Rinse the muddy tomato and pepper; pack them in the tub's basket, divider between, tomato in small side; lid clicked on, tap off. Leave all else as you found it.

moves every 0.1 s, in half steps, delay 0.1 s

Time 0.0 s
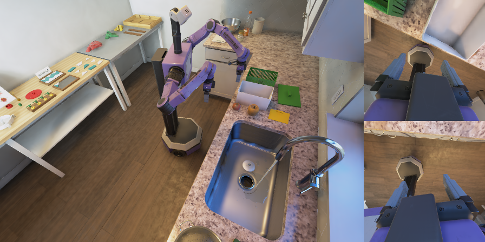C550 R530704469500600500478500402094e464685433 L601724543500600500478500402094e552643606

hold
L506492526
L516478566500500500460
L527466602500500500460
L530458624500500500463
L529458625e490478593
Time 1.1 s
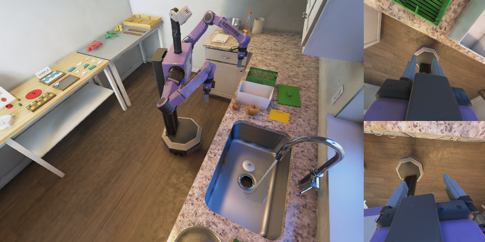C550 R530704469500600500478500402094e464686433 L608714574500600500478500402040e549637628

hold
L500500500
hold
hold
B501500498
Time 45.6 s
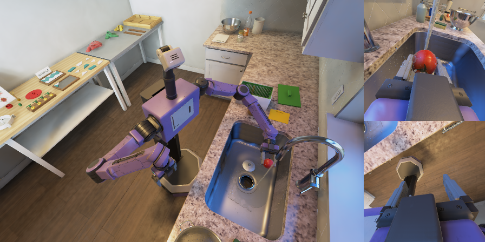C550 R467705330500600500432500426094e391686331 L614754362471522407404500530056e590707478

hold
hold
hold
hold
hold
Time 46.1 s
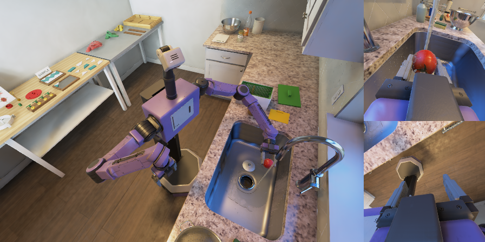C550 R467705330500600500432500426094e391686331 L614754362471522407404500530056e590707478

hold
hold
hold
hold
hold
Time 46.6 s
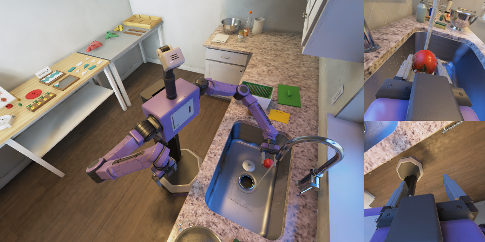C550 R467705330500600500432500426094e391686331 L614754362471522407404500530056e590707478

hold
hold
hold
hold
hold
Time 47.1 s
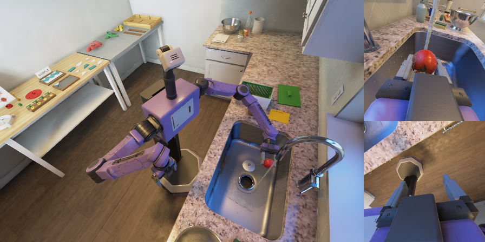C550 R467705330500600500432500426094e391686331 L614754362471522407404500530056e590707478

hold
hold
hold
hold
hold
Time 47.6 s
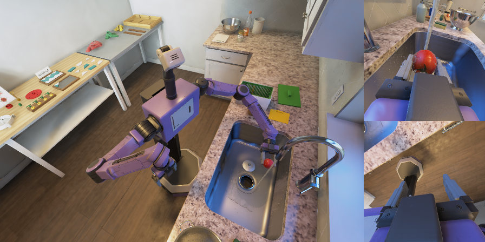C550 R467705330500600500432500426094e391686331 L614754362471522407404500530056e590707478

hold
hold
hold
hold
hold
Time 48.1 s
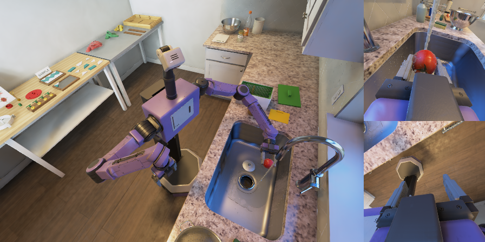C550 R467705330500600500432500426094e391686331 L614754362471522407404500530056e590707478

hold
hold
hold
hold
hold
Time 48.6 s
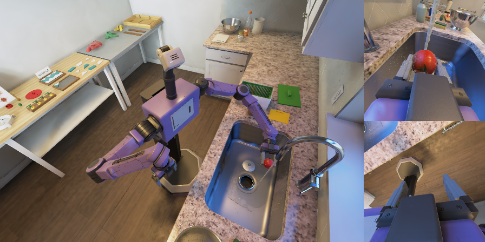C550 R467705330500600500432500426094e391686331 L614754362471522407404500530056e590707478

hold
hold
hold
hold
hold
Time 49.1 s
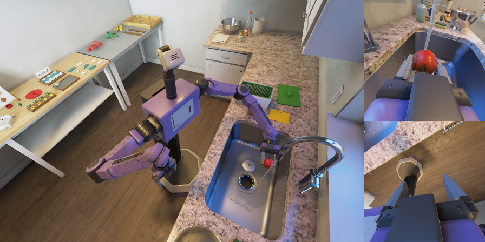C550 R467705330500600500432500426094e391686331 L614754362471522407404500530056e590707478

hold
hold
hold
hold
hold
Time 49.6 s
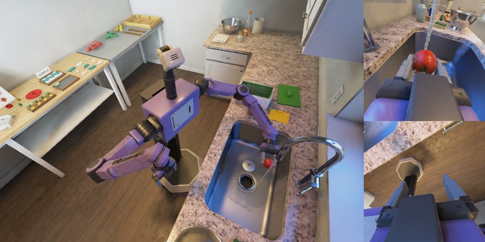C550 R467705330500600500432500426094e391686331 L614754362471522407404500530056e590707478

hold
hold
hold
hold
hold
